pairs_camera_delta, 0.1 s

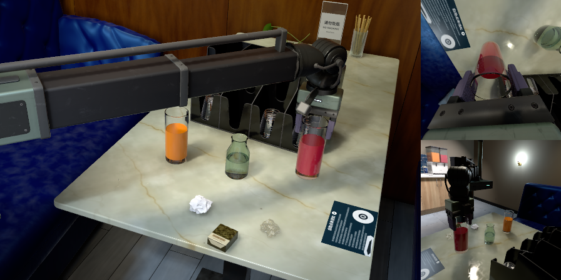R 249 -28 1163, -4 86 52, -93 -22 29, 62. Base. Camera 752, 5 -86 -51

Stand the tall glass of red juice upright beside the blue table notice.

position x=-1 y=+4 z=+2 rotation rx=+0.0 ry=+0.1 rz=-0.1 grip=-10 | base forward=+0 left=+0 turn_left=+0.0
